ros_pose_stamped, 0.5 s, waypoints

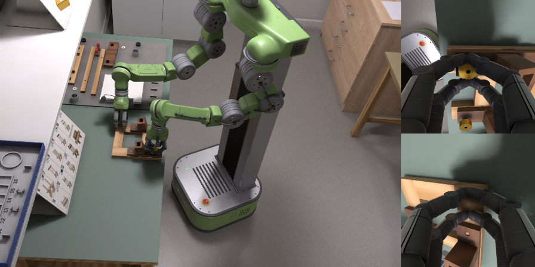R 539 -100 33, 18 36 -91, -40 -82 -41, 0, tips 18 -7 146, 18 5 145, -18 6 144, -18 -6 145. L 456 101 54, 8 -3 -100, 90 -43 9, 0, tips 19 4 145, 18 -8 145, -18 -2 145, -18 6 146. Base. Camera 945 1208 1579, -36 -55 -76, -89 44 10
right_pose: {position: {x: 0.5393, y: -0.1004, z: 0.0332}, orientation: {x: -0.952, y: 0.223, z: -0.048, w: 0.202}}
right_gripper: {position: 0.0000}
right_thumb: {thumb_x: 0.0182, thumb_y: -0.0072, thumb_z: 0.1457}
right_index: {index_x: 0.0184, index_y: 0.0055, index_z: 0.1447}
right_middle: {middle_x: -0.0184, middle_y: 0.0064, middle_z: 0.1442}
right_ring: {ring_x: -0.0184, ring_y: -0.0064, ring_z: 0.1453}
left_pose: {position: {x: 0.4555, y: 0.1009, z: 0.0545}, orientation: {x: 0.845, y: 0.534, z: 0.024, w: 0.036}}
left_gripper: {position: 0.0000}
left_thumb: {thumb_x: 0.0193, thumb_y: 0.0040, thumb_z: 0.1450}
left_index: {index_x: 0.0184, index_y: -0.0081, index_z: 0.1450}
left_middle: {middle_x: -0.0184, middle_y: -0.0016, middle_z: 0.1447}
left_ring: {ring_x: -0.0184, ring_y: 0.0056, ring_z: 0.1458}
base: {forward: 0.0000, left: 0.0000, turn_left: 0.000}

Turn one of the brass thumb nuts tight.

right_pose: {position: {x: 0.5391, y: -0.1003, z: 0.0297}, orientation: {x: -0.953, y: 0.223, z: -0.046, w: 0.202}}
right_gripper: {position: 0.0005}
right_thumb: {thumb_x: 0.0182, thumb_y: -0.0054, thumb_z: 0.1450}
right_index: {index_x: 0.0184, index_y: 0.0043, index_z: 0.1449}
right_middle: {middle_x: -0.0184, middle_y: 0.0056, middle_z: 0.1439}
right_ring: {ring_x: -0.0184, ring_y: -0.0032, ring_z: 0.1439}
left_pose: {position: {x: 0.4567, y: 0.1011, z: 0.0546}, orientation: {x: 0.999, y: 0.015, z: 0.040, w: 0.018}}
left_thumb: {thumb_x: 0.0189, thumb_y: -0.0020, thumb_z: 0.1419}
left_index: {index_x: 0.0184, index_y: 0.0017, index_z: 0.1408}
left_middle: {middle_x: -0.0184, middle_y: 0.0080, middle_z: 0.1399}
left_ring: {ring_x: -0.0184, ring_y: -0.0070, ring_z: 0.1397}
base: {forward: -0.0003, left: 0.0000, turn_left: 0.000}
